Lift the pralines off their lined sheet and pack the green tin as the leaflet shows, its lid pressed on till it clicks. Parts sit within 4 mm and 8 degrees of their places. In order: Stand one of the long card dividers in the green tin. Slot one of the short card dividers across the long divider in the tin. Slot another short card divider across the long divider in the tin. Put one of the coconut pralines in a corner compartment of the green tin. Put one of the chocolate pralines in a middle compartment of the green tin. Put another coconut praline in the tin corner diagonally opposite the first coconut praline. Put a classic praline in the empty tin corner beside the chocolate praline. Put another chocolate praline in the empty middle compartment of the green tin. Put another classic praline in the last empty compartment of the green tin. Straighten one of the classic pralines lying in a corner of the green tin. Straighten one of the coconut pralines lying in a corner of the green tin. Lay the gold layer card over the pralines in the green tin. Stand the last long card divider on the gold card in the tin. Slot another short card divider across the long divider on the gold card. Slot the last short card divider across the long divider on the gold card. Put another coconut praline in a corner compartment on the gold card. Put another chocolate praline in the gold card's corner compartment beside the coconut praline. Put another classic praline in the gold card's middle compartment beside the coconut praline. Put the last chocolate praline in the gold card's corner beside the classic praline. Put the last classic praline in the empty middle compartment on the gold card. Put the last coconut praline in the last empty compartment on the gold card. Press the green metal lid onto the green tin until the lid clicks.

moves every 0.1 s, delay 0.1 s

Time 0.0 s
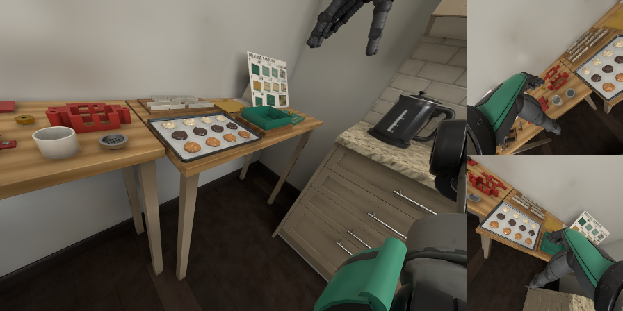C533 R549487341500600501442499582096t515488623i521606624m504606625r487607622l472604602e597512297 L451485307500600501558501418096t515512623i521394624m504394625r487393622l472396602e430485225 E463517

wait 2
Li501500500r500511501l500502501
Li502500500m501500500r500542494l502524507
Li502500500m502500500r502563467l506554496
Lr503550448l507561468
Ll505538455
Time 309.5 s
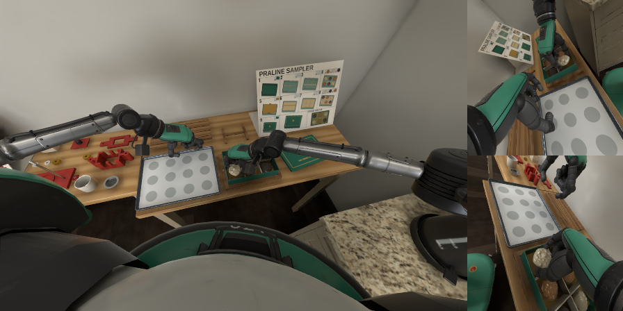C556 R499632323491599489417498556029t515515624i515575626m506543571r490541563l479539557e596562276 L458615330500600500408500461035t515488611i515419612m506456574r490460566l479461560e377550264 E508556

hold
hold
R501505501
R502510502
R501511501501500500500
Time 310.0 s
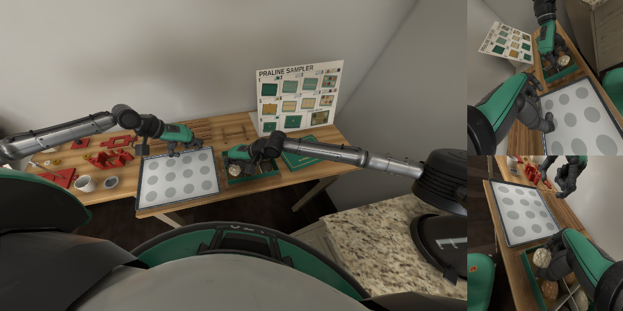C556 R500633323491599489417498556029t515515624i515575626m506543570r490541563l479539557e596562276 L458615330500600500408500461035t515488611i515419612m506456574r490460566l479461560e377550264 E508556

R500510500
hold
R500501500
hold
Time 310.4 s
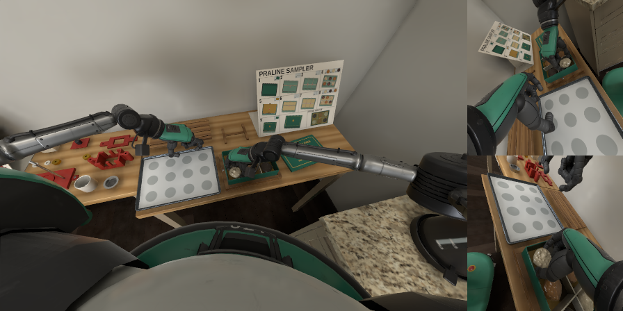C556 R500637323491599490417498556029t515515624i515575626m506543570r490541563l479539557e595564276 L458615330500600500408500461035t515488611i515419612m506456574r490460566l479461560e377550264 E508556

hold
Rt500502500i500498500
Rt500501500i500500501
Rt500499500i500501500
Rt500498500i500502500
hold
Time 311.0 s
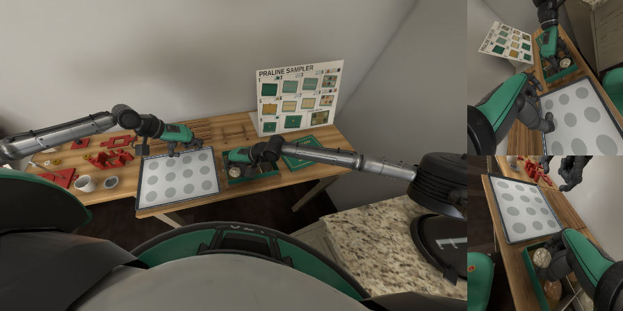C556 R500637323491599490417498556030t515515625i515576626m506543570r490541563l479539557e595564276 L458615330500600500408500461035t515488611i515419612m506456574r490460566l479461560e377550264 E508556

Rt500498500
Rt500498500
Rt500498500
Rt500497500
hold
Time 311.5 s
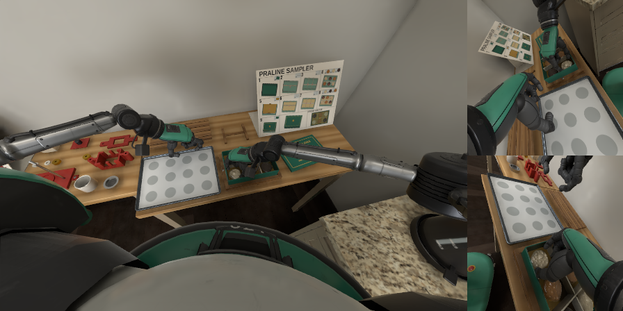C556 R500637323491599490417498556031t515514624i515577626m506543570r490541563l479539557e595564276 L458615330500600500408500461035t515488611i515419612m506456574r490460566l479461560e377550264 E508556

R501495500
R502486501t501497500
R505479504500501499500
R509476509501503498500t500501500i500502500m500500501
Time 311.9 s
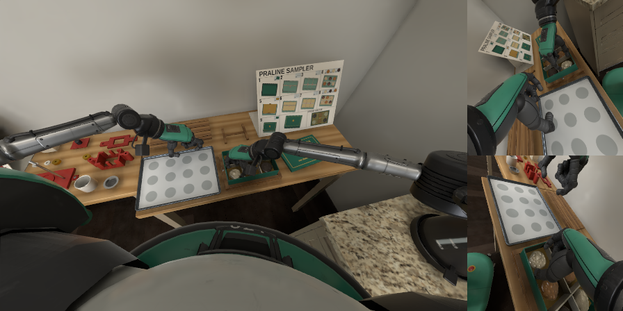C556 R501632324491599490417498556034t515511624i515577626m506543570r490541563l479539557e597562276 L458615330500600500408500461035t515488611i515419612m506456574r490460566l479461560e377550264 E508556

R516478517502505498500t500503500i500502499m500500502r500500502l500500502
R526486526503506497500t500504500i500501499m500500503
R532491532503506496500e508486500
R534492534503506497500r500499501l500500501
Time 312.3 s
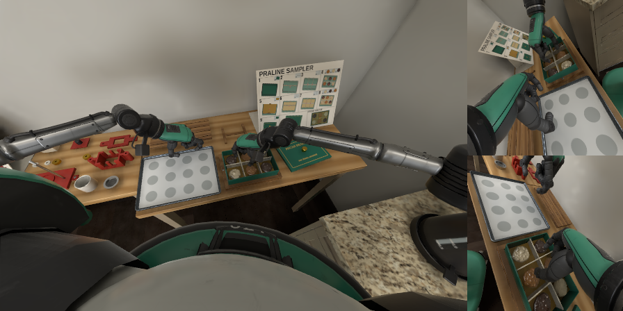C556 R511625334495600495422499563031t515514625i515579625m506543573r490541565l479539558e600557276 L458615330500600500408500461035t515488611i515419612m506456574r490460566l479461560e377550264 E508556

R533492533503506497500m500500501
R531493531503505496500l500500501
R526494526502505497500
R519496519502504498500
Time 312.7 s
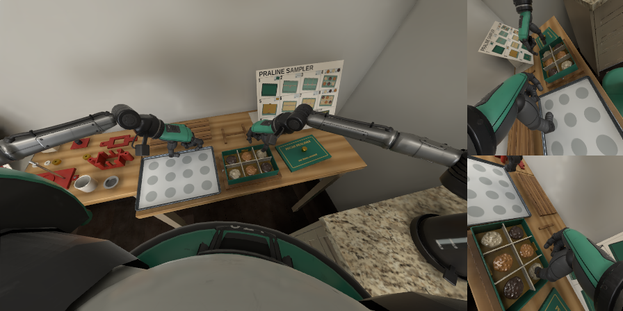C556 R523623347499600498427500568031t515515624i515579625m506543574r490540566l479539559e602554275 L458615330500600500408500461035t515488611i515419612m506456574r490460566l479461560e377550264 E508556

R512497512
R505498505
hold
hold
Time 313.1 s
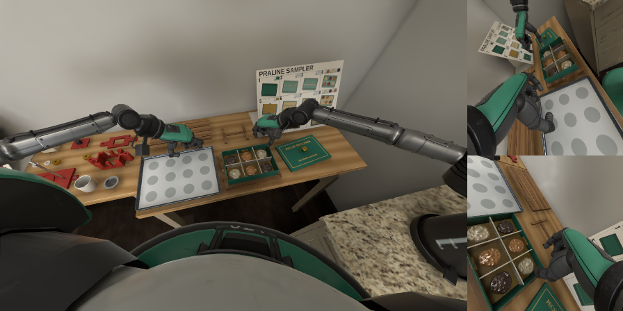C556 R528622351500600500429500570031t515515624i515579625m506543574r490540566l479539560e602553275 L458615330500600500408500461035t515488611i515419612m506456574r490460566l479461560e377550264 E508556

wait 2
Rt500499500i500501501m500500501
Rt500494501i501508502m499501512
Rt500484501i504514501m499515535
Rt500477499i507521499m499537546
Rt500480498i506518498m500557536
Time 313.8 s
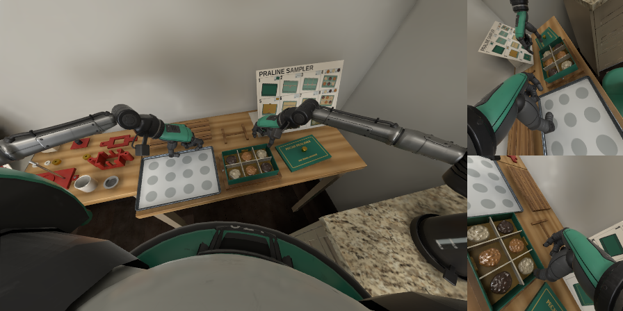C556 R528622351500600500429500570043t515508626i517587627m505545590r490540566l479539560e602553275 L458615330500600500408500461035t515488611i515419612m506456574r490460566l479461560e377550264 E508556

Ri505512497m501544515
Ri502504499m501527502
Rm501511499
hold
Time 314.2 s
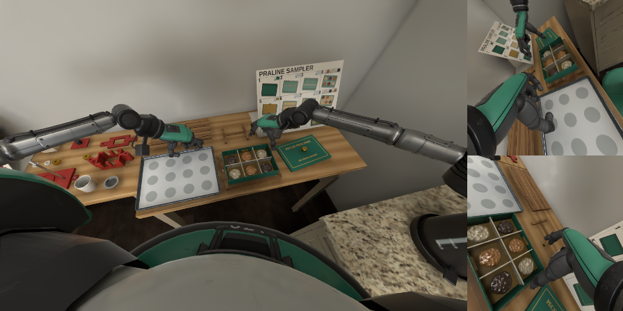C556 R528622351500600500429500570096t515489623i523603625m506601626r490540566l479539560e602553275 L458615330500600500408500461035t515488611i515419612m506456574r490460566l479461560e377550264 E508556

hold
R508500501500504500500t500509501i500493501m500494500 L500498499
R517500501500509500500t500515501i500488501m500488500 L501498499501500501500
R527500502500513500500t500515501i500487500m500488500
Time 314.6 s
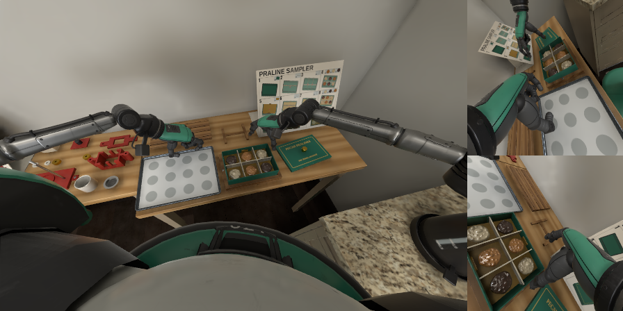C556 R529622351500600500430500572096t515490624i524603625m506605625r490540566l479539560e603553275 L458615330500600500408500461035t515488611i515419612m506456574r490460566l479461560e377549264 E508556

R533501503500516500500t500513500i500489500m500488500 L501499499
R536501503500517500500t500513500i500488500m500488500e513495487
R537501503500518499500t500514500i500487500m500488500
R537501504500518499500t500506500i500488500m500488500
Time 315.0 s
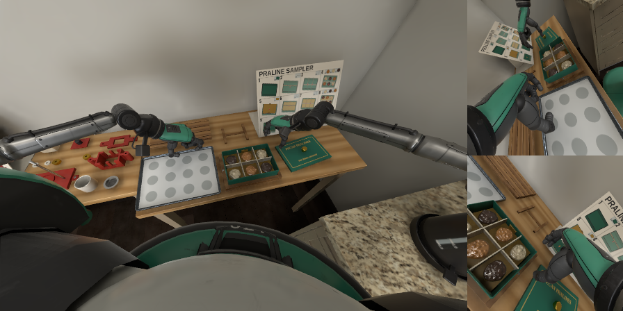C556 R542622352499600500448500586063t515509624i523587625m506588625r490540566l479539560e608552269 L458614329500600500408500461035t515488611i515419612m506456574r490460566l479461560e377549264 E508556

R537502503500518500500t500503500i500495500m500490500
R536503503500518500500t500502500i500496500m500495500
R535506503500518499500m500497500
R535509504500518499500t500499500i500499500m500499500
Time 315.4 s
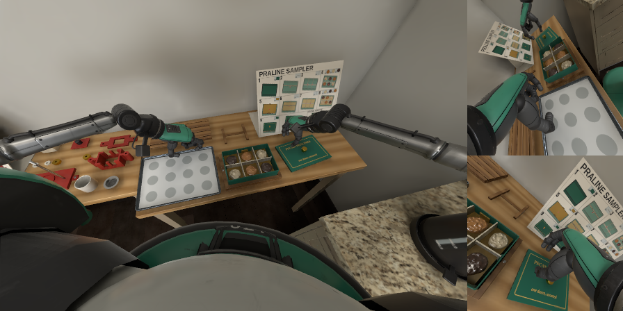C556 R558623354499600500474500597044t515517624i523576625m506575625r490540566l479539560e613552263 L458615329500600500408500461035t515488611i515419612m506456574r490460566l479461560e377549264 E508556

R534511503500518500500t500508499i500495499m500495499r500500499l500500499
R531513503500517500500t500502500i500499500m500499500r499500500l501500500
R528515503500516499500t500507499i500497499m500497499e500503499
R522513502500513499500t500498500i500502500m500502500r500500501l500500501
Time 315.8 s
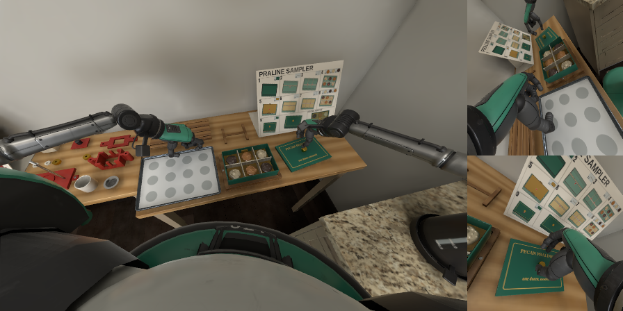C556 R573628355499600500501500600035t515521624i523572625m506572625r490540565l479539559e614554260 L458615329500600500408500461035t515488611i515419612m506456574r490460566l479461560e377549264 E508556

R515509501500509500500
R507504500500504500500i500502501m500502501
R502502500
hold
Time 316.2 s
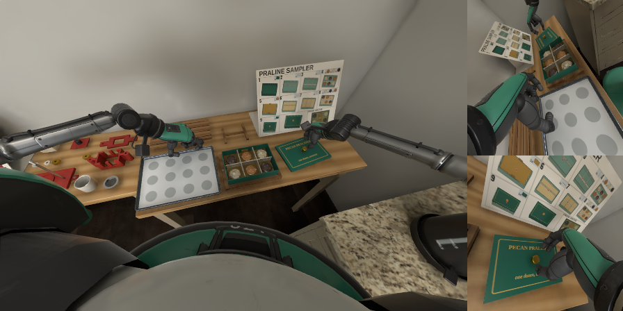C556 R580632356499600500515500599039t515520624i524574625m506574625r490540566l478539560e614554260 L458614329500600500408500461035t515488611i515419612m506456574r490460566l479461560e377549264 E508556

hold
hold
R499509500
R498518501
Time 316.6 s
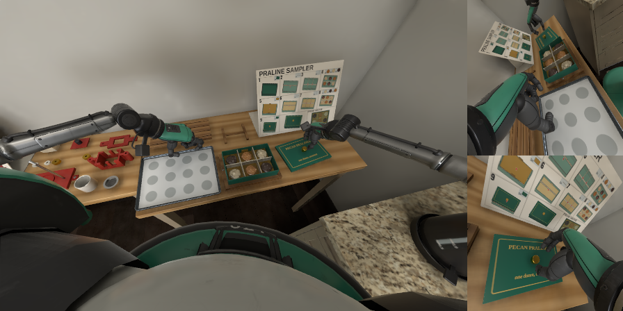C556 R580632356500600500515500599039t515520624i523574626m506574625r490540566l478539560e614554260 L458614329500600500408500461035t515488611i515419612m506456574r490460566l479461560e377549264 E508556

R498521501500501499500
R499520501
R499518500
R500515500
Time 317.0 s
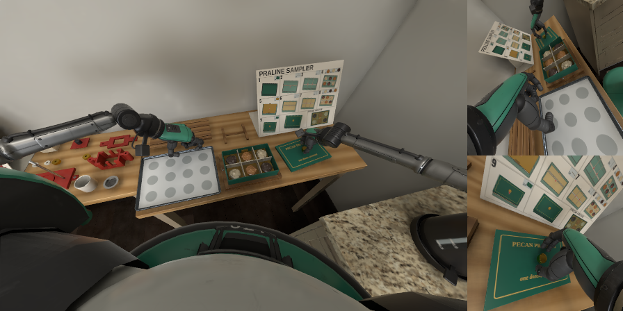C556 R579641356501600500515500599039t515520624i523574626m506574625r490540566l478539560e611559262 L458614329500600500408500461035t515488611i515419612m506456574r490460566l479461560e377549264 E508556

R500509499
hold
hold
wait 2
Rt501513501i498491501m498489501
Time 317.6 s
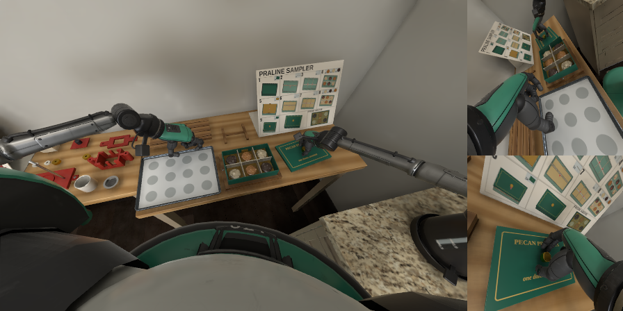C556 R579645356501600500515500599039t515520624i523574626m506574625r490540566l478539560e610561262 L458614329500600500408500461035t515488611i515419612m506456574r490460566l479461560e377549264 E508556

hold
Ri498490500m499488500
Ri499492499m500494499
Rt500504499m500490497
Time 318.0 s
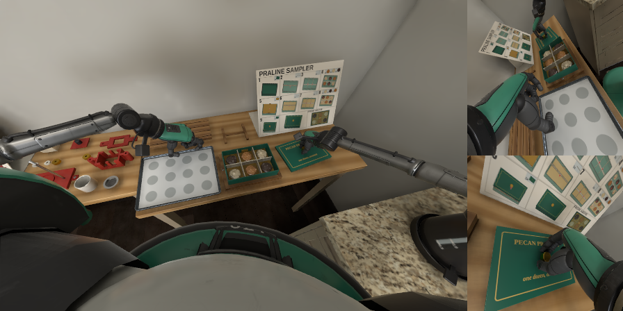C556 R579645356501600500515500599018t516530625i521564626m504564627r490540566l478539560e610561262 L458614329500600500408500461035t515488611i515419612m506456574r490460566l479461560e377549264 E508556

Rt500506497
Rt501508496i500497499
Rt501511495i500498499
Rt500513495m500493497
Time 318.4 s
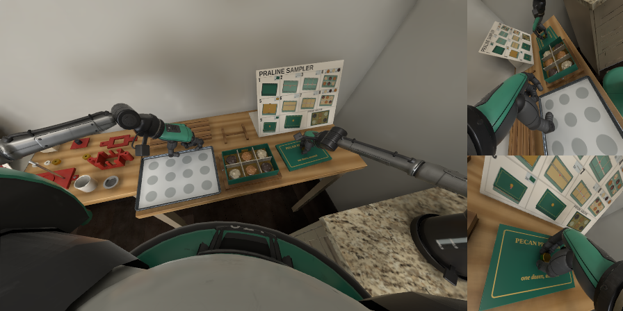C556 R579645356501600500515500599015t517530624i521560626m504561626r490540566l478539560e610561262 L458614329500600500408500461035t515488611i515419612m506456574r490460566l479461560e377549264 E508556

Rt499515496
hold
hold
R499491500
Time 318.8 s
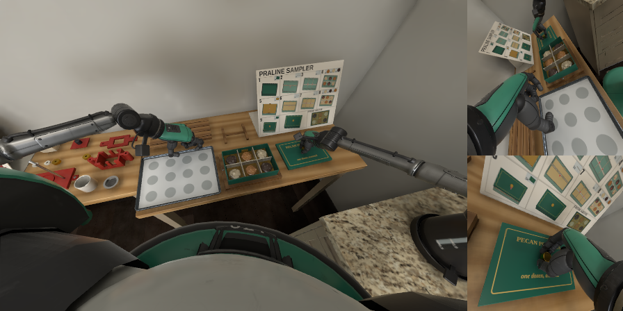C556 R579645356501600500515500599014t517532624i521561625m503562626r490540566l478539560e610561262 L458614329500600500408500461035t515488611i515419612m506456574r490460566l479461560e377549264 E508556

R498481500
R496471499500501500500
R491465497500502501500e508485498
R482462494500502501500
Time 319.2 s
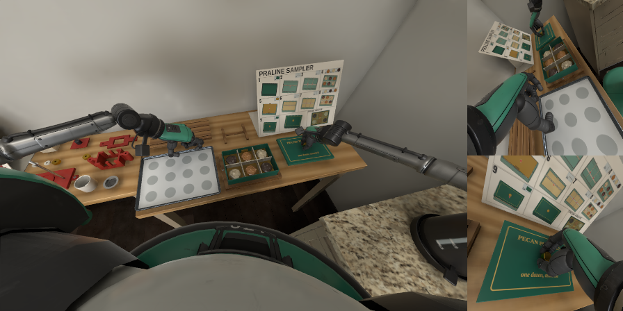C556 R578636356501600500516500599013t518533624i521561626m503562627r490540566l478539560e612558261 L458614329500600500408500461035t515488611i515419612m506456574r490460566l479461560e377549264 E508556

R472465492499503500500
R462478488499503500500
R454491486499502500500
R451498485499502500500
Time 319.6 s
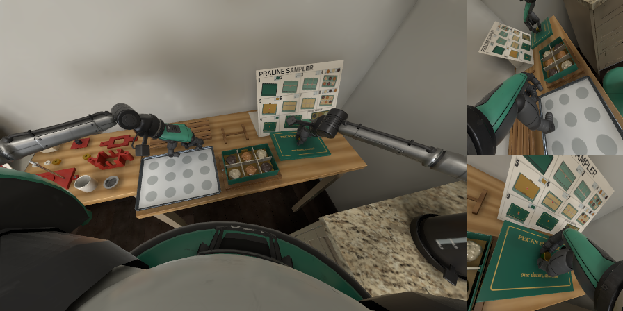C556 R564624351500600500521500598013t518533624i521561626m503562627r490540566l478539560e613554262 L458614329500600500408500461035t515488611i515419612m506456574r490460566l479461560e377549264 E508556

R451500485499503501500e484509516
R452500484499503501500e482508518
R452500484499502500500e479510518
R452500485499502500500e476513518
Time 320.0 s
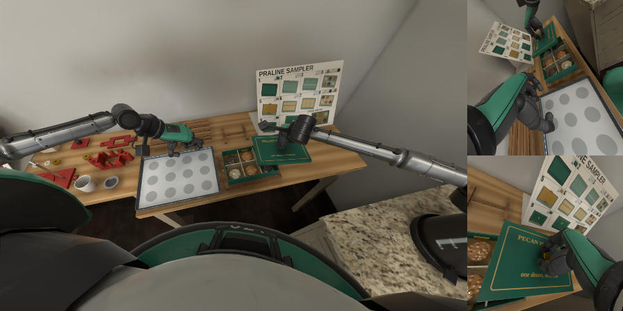C556 R543624345499600499525501597013t518533624i521561626m503562627r490540566l479539560e606559268 L458614329499600500408500461035t515488611i515419612m506456574r490460566l479461560e377549264 E508556

R452500485499502500500e473513518
R454500485500502500500e472512517
R457500486500502500500e472511515
R466500489499502500500e476509511
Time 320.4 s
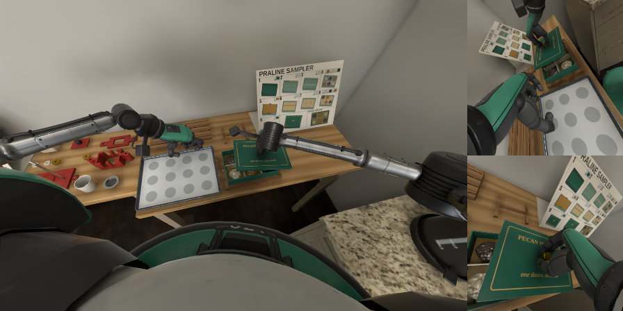C556 R523624338499600498528502596013t518533624i521561626m503562627r490540566l479539560e595564276 L458614329499600500408500461035t515488611i515419612m506456574r490460566l479461560e377549264 E508556

R477500492e483506508
R488499496e492502504
R497499499500500501500
hold
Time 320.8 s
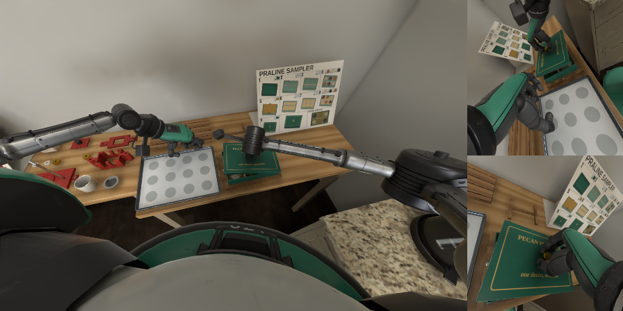C556 R514624335499600497529503596013t518533624i521561626m503562627r490540566l479539560e587567280 L458615329500600500408500461035t515488611i515419612m506456574r490460566l479461560e377549264 E508556

R501500500
hold
hold
hold
R500500500501497499500
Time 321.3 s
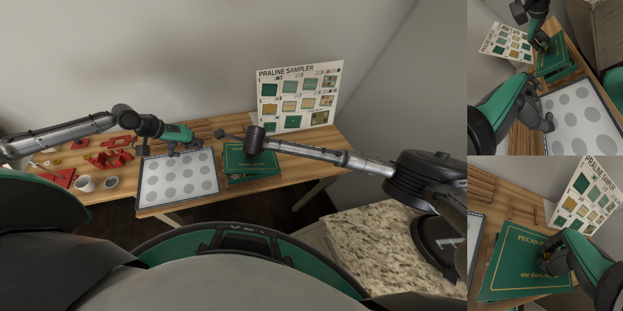C556 R514625335498600497529503596013t518533624i521561626m503562627r490540566l479539560e587567279 L458615329500600500408500461035t515488611i515419612m506456574r490460566l479461560e377549264 E508556

R500500500502495498500
R499501500502492498500
R499502500502490498500
R499501500502492498500
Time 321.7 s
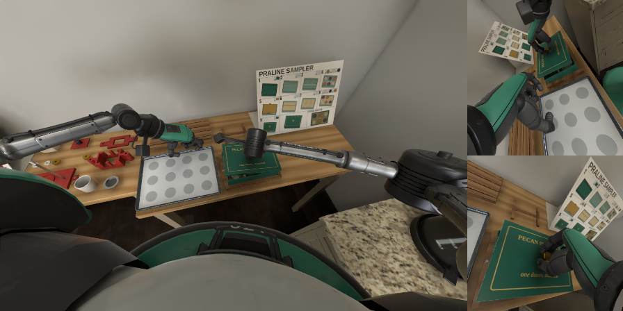C556 R514625336501600500520500598013t518533624i521561626m503562627r490540566l479539560e588567279 L458615329500600500408500461035t515488611i515419612m506456574r490460566l479461560e377549264 E508556

R499501500501495498500
R500501499501497499500
hold
hold
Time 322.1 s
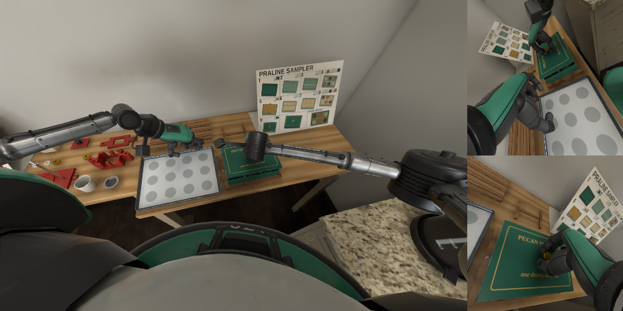C556 R514626336503600502513498599013t518533624i521561626m503562627r490540566l479539560e589566279 L458615329500600500408500461035t515488611i515419612m506456574r490460566l479461560e377549264 E508556

hold
hold
R503503503498500500500
R505507505496500501500
R503509504
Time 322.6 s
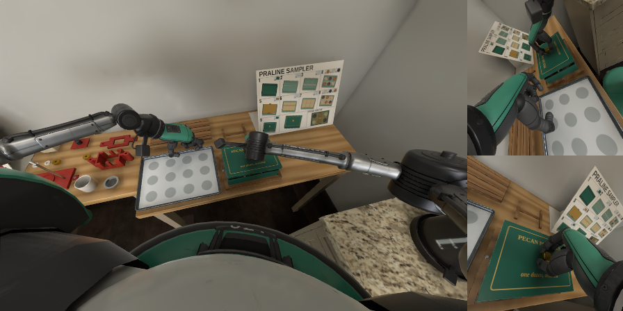C556 R515627337503600500513500599013t518533624i521561626m503562627r490540566l479539560e589566279 L458615329500600500408500461035t515488611i515419612m506456574r490460566l479461560e377549264 E508556

R500508501
R498505496
R496502493
R495501492
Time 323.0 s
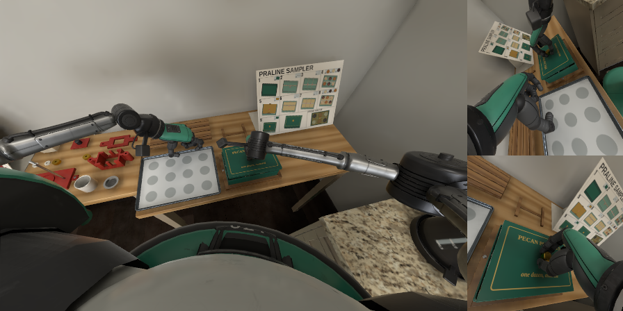C556 R515630337502600499513501599013t518534624i521561626m503563627r490540566l479539560e589567278 L458615329500600500408500461035t515488611i515419612m506456574r490460566l479461560e377549264 E508556

R495502492i499496500
R497501495502500499500i499495499e498499502
R498502496505500498500t499509497i499493498m501490496
R499502498504500498500t498507498i499491497
